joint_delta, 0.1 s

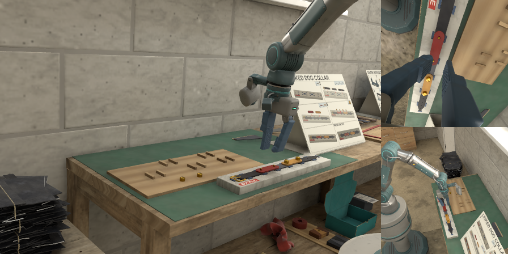R joints 21 20 111 2 44 68, 504 -175 909, 8 0 -100, 100 0 8, 25. Torso joints 78. Camera -97 691 1185, 71 -67 -23, -67 -74 8

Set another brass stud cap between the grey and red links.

R442489522513450551500
